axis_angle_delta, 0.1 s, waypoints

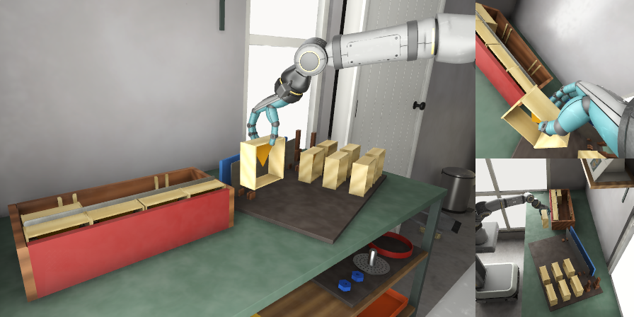R 598 87 250, 0 0 -100, 99 12 0, 38, tips 13 14 105, 20 65 106, 5 64 105. Base. Camera 66 596 428, 74 -60 -30, -62 -78 2

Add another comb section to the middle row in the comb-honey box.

position: 1.2 8.0 0.0; rotation: 0.10 -0.13 -0.99 1.7; gripper: 2.5; thumb: 0.0 0.7 -0.1; index: 0.0 -0.2 0.0; middle: 0.0 -0.5 -0.1
base: 0.0 -0.1 0.0
